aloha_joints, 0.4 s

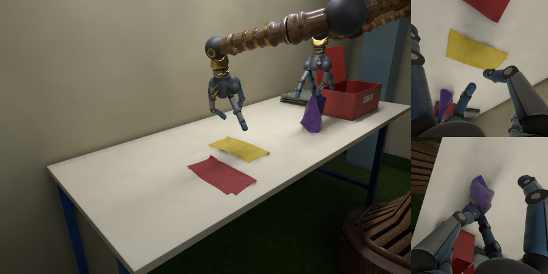R joints 6 68 -92 104 69 -93 113, 480 178 190, -2 0 -100, 96 -27 -2, 0, tips 0 -11 182, 115 0 177, 0 7 182, -115 0 177. L joints 85 79 -99 73 102 -77 -129, 584 690 179, 9 -33 -94, 43 86 -26, 30, tips 0 25 179, 146 0 158, 0 -25 179, -146 0 158. Torso joints 454. Base. Camera -207 1548 533, 69 -63 -36, -68 -73 -4
[1.475, 1.374, -1.726, 1.281, 1.776, -1.339, -2.245, 0.15, 0.000, 0.025, 0.179, 0.146, 0.000, 0.158, 0.000, -0.025, 0.179, -0.146, 0.000, 0.158, 0.098, 1.190, -1.599, 1.811, 1.206, -1.628, 1.977, 0.00, 0.000, -0.011, 0.182, 0.115, 0.000, 0.177, 0.000, 0.007, 0.182, -0.115, 0.000, 0.177, 0.454, 0.000, 0.000, 0.000]

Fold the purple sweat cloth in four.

[1.475, 1.374, -1.726, 1.281, 1.776, -1.339, -2.246, 0.15, 0.000, 0.026, 0.179, 0.146, 0.000, 0.157, 0.000, -0.025, 0.179, -0.146, 0.000, 0.158, 0.106, 1.169, -1.610, 1.699, 1.216, -1.567, 1.867, 0.00, 0.000, 0.017, 0.163, 0.115, 0.000, 0.177, 0.000, -0.033, 0.155, -0.115, 0.000, 0.177, 0.454, 0.000, 0.000, 0.000]
